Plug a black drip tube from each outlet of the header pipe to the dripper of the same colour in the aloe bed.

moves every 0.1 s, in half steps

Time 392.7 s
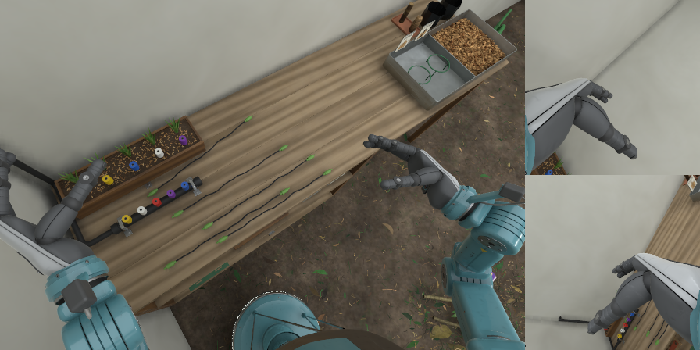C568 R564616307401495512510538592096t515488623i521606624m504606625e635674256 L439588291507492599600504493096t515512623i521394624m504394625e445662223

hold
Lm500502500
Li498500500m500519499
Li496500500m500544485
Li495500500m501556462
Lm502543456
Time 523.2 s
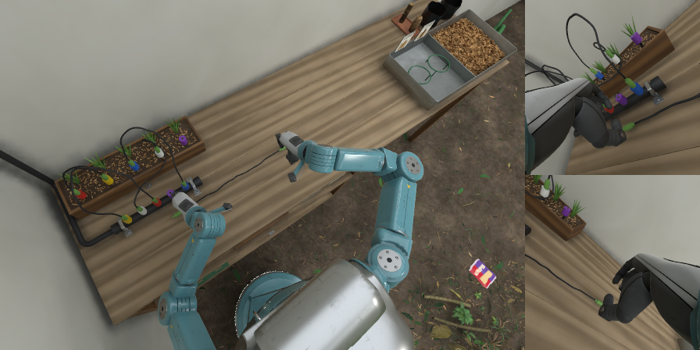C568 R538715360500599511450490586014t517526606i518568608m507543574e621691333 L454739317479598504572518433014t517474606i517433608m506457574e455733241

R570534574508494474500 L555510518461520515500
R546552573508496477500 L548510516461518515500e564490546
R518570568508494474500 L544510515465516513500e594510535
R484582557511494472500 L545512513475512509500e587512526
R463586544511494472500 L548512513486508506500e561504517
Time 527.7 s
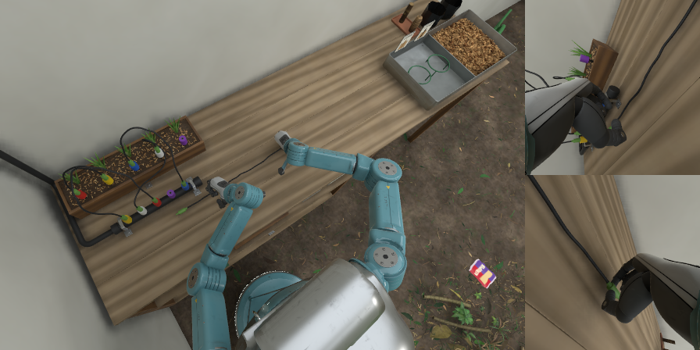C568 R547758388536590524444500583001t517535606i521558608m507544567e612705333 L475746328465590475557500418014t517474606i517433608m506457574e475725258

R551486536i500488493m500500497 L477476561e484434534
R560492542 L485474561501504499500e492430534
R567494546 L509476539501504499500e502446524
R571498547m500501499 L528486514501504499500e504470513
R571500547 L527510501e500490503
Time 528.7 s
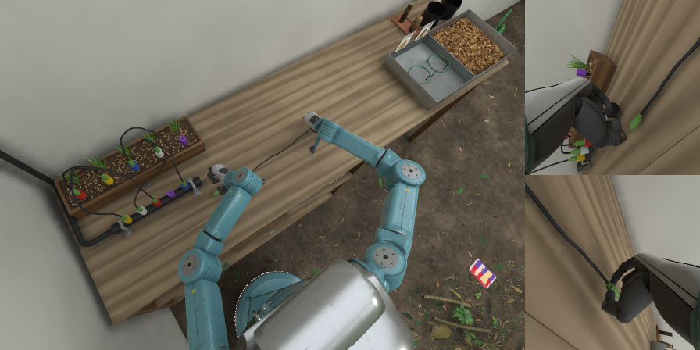C568 R576756408536590524444500583002t518534606i521558608m507545563e626699329 L476748339464590477555500416014t517474606i517432608m506457574e472711266

hold
Rt502510495i500488492
hold
hold
L500520492500498500500e494506494
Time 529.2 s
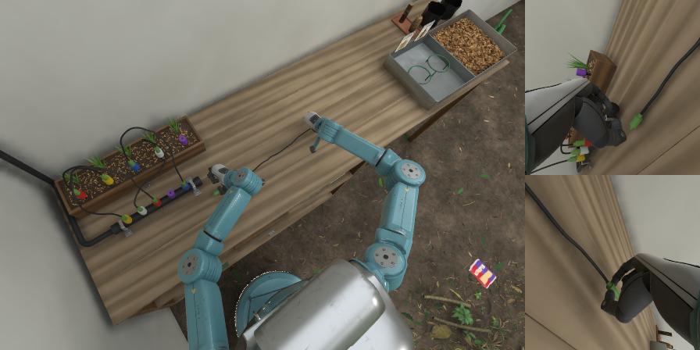C568 R575756409536590524444500583002t518534606i520558608m507545563e625699329 L476748339464590477554500416014t517474606i517432608m506457574e472711265

L500542483500494500500e490510493
L500552483e491510494
L498548490499496501500e497504497
L500542497499498504500e504498501
L503534500t500497500i500503500e504496504
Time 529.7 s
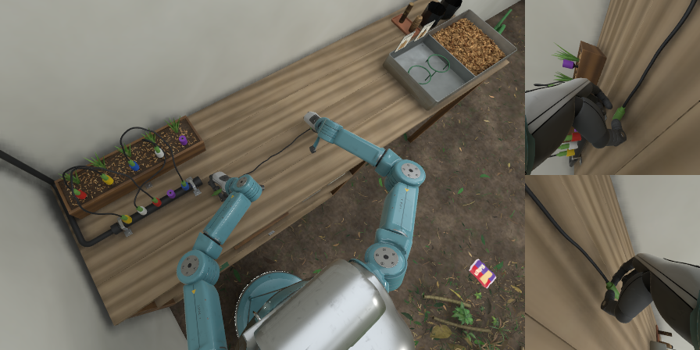C568 R575756408536590524444500583002t519534606i520558608m507545563e625699329 L476760336464590475557500418014t517474606i517432608m506457574e471712264

L500520500501500499500t501495500i501505500e496494501
L497506500501500496500e490494499
L499502499t500497500i500505500e493496499
Li500505500
Lt500499500
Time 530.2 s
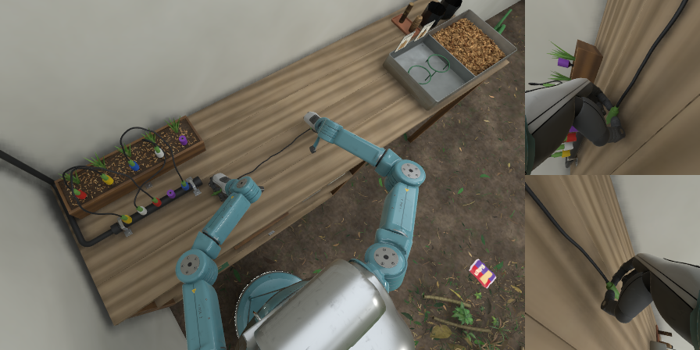C568 R575756408536590524444500583002t519534606i520558608m507545563e625699329 L476762336465590476557500418006t518469606i518438607m506457574e470711265

Lt500498500i500504500
Lt500497500i500504500
Lt500499500i500500501
Lt501492496i502508496m500500499
Lt503482489i504516489m500500497
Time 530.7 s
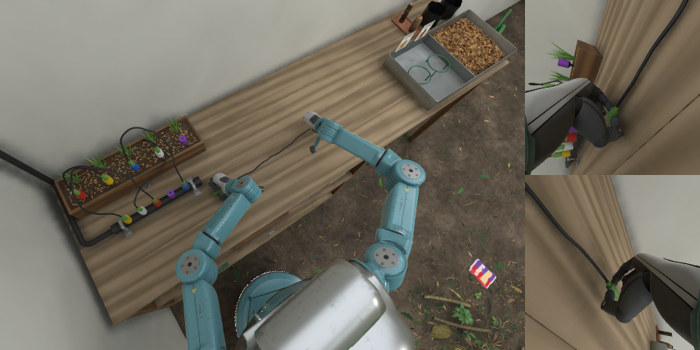C568 R575756408536590524444500583002t519534606i520558608m507545563e625699329 L476762336465590476557500418003t517467606i518441608m506457574e470711265

Lt503476484i505522483
Lt503478486i505521485m500500497
R500498500 L501498501t502481489i504520487m500500497
R496480496 L506482503t502485493i504517491m500500497e500486506
R486460492 L510462507t501489495i502514493m500500497e497468511
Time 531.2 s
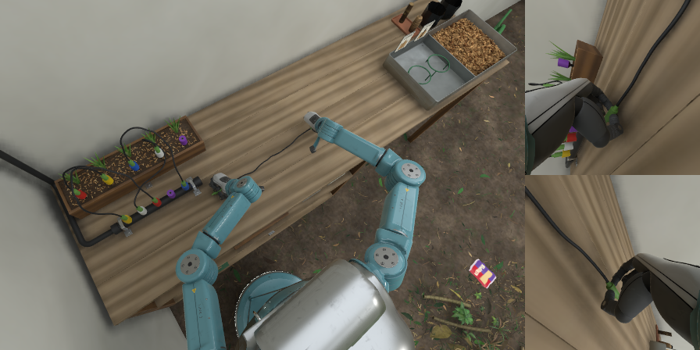C568 R575755408536590524444500583002t519534606i520558608m507545563e626698329 L476761337465590475557500418000t518464605i518441607m506456569e470710265

R470454488 L509450503501500499500t501491496i502512494m500500497e490458513
R459458485 L506448497504498499500m500500497e482458507
R449464484 L498456490514490497500e467464499
R446470484499500501500 L494468486524484493500m500500497e456480491
R445472485495504514500 L491480486524486493500e460494486
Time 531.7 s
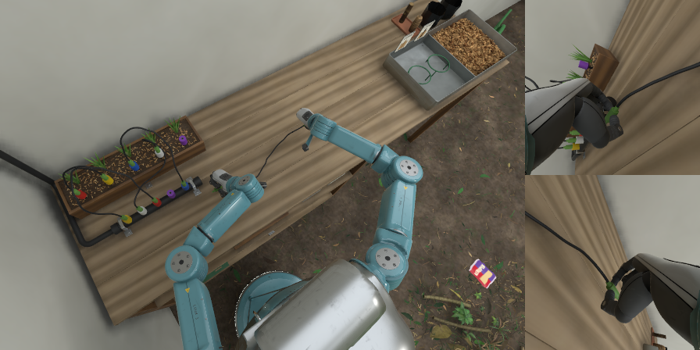C568 R564744404535590524444500583002t519534606i520558608m507545563e621697332 L477749336468593483562507422001t517465606i518442608m506456565e464701266

R445472485491508533500 L493486487520488494500
R438470484489512543500 L488484483524486493500t502490495m500499499
R429472481488512544500t502511495i502487491 L477480478531482491500
R418468479487512545500t502510496i502488492 L463476475535478490500
R418470479488512544500 L459476479538478490500t502487494i503513492
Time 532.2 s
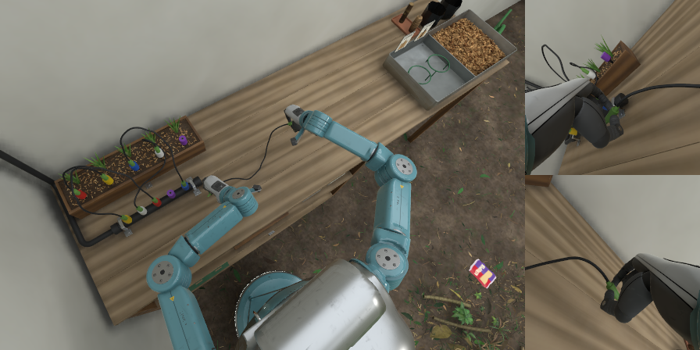C568 R545737399503599512454491588002t520534606i518557607m507545563e617697333 L472744332476597504574520436002t518466606i518442608m506456563e452704259

R457484489 L464480485538478490500t502485492i503516490
R500500500500500503500 L472488489538476490500
R484496496499502507500 L474490492538476490500t502489495i503512493m500499499e476518476
R439482485493508527500e479502507 L473490493538478490500t501490496i501511493e478516476
R408474477489510540500 L470492493538478490500t502490496e481520476
